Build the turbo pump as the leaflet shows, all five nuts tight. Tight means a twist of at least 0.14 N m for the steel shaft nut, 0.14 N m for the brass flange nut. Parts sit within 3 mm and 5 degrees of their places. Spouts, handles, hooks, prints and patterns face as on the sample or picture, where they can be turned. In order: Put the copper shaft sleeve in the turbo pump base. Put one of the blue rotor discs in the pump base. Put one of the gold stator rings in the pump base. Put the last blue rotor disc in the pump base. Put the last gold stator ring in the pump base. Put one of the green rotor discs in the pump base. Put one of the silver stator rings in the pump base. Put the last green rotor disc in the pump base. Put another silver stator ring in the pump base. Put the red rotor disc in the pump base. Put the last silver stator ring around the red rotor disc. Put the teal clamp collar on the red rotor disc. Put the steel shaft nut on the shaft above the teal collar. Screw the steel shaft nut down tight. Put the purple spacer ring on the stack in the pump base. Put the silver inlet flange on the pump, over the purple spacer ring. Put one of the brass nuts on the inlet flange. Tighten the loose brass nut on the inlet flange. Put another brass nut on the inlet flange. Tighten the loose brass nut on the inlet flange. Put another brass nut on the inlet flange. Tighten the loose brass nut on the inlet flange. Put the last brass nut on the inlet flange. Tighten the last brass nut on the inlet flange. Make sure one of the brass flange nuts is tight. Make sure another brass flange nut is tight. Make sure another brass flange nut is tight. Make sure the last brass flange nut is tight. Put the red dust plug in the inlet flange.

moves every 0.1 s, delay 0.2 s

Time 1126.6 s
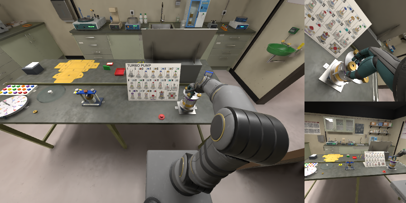C550 R564619370500600504501496600034t513516605i520563605m506563605e544545273 E500550

R500498503501433501500
R500499502501428501500
R500500501501426501500e536531553
R501501500500426501500
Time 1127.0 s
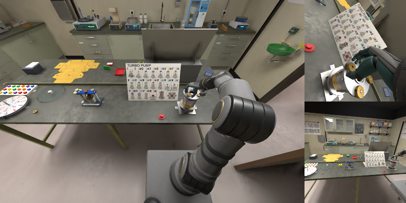C550 R564619371497600503437496578034t513516605i520563605m506563605e550547283 E500550

R501501500500427501500
R501501500500433500500
R500502500500441500500
R500502500500459500500
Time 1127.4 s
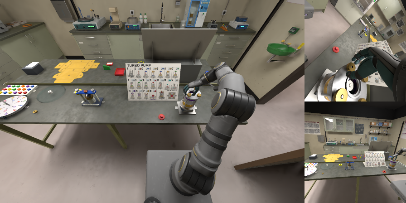C550 R564619371495600501400495505034t513516605i520563605m506563605e561558300 E500550

R500502500499477500500
hold
hold
R500499500t500501500
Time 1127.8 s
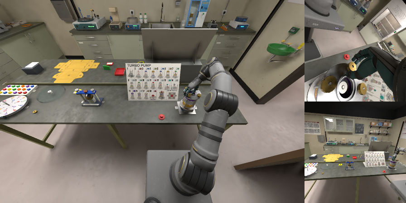C550 R564620371496600498408495460034t513516605i520563605m506563605e563570311 E500550

hold
Rm500499500
Rt500506500i500496501m500495500
hold
Rt500505500i500495500m500495500
Rt500502500i500499500m500499500
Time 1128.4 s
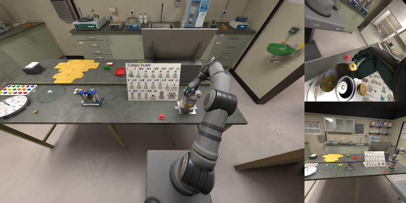C550 R564620371496600498409495460029t513519605i520561606m506560605e563571312 E500550

Rt500506498i499498499m500498499
Rt501512496i499495498m500496498
Rt501518495i499492498m499493497
R499500500500501500500
R499499500500504500500m500493498
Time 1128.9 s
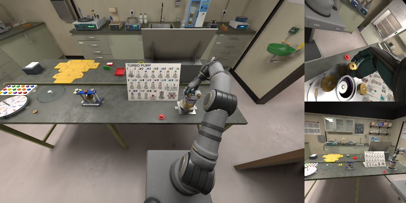C550 R564620371496600498409495460022t513522604i520557605m506556605e563571312 E500550

R499499500500506500500t501516495i499494499
R499499500500516501500
R499500500500528500500
R499500499501545500500
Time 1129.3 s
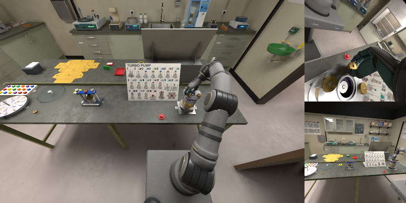C550 R564620371496600498407495463020t513523604i520555605m506556605e563570311 E500550

R499500499501559500500
R499499499500568500500t501515496i499495499m499494498
R499500500500573500500i499496499m499495498
R499500500500574500500t501514496
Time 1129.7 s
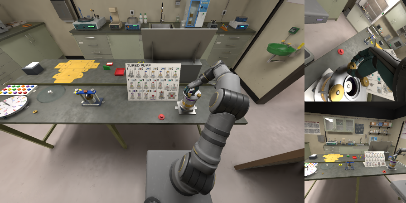C550 R564620371495600500400495504020t513523604i520555605m506555605e562561302 E500550

R499500500500574500500t501513497i500497499m500496499
R500500500500569500500t501512497
R500500500500562500500
R500500500500555500500
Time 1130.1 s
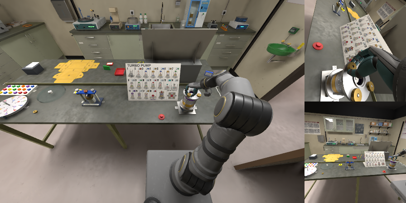C550 R564620371497600503435496576020t512522604i519555605m505555605e553549285 E500550

R500500500501549500500t502511497i499497499
R500500500501543500500m500495498
R499500501501539499500t502511497i499495499m500494498
R499500501500537499500t501513496i499493498m500492497
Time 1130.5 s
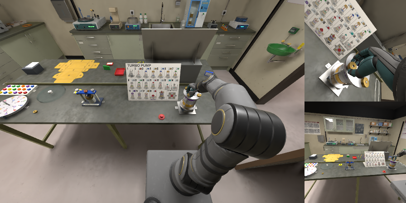C550 R564620371500600504496496600020t512524604i520556605m505557605e545545274 E500550

R499500501500539499500t501514496
R500500501500544499500
R500500501501549499500i499493498m499491497
R501500501501556499500t502514496
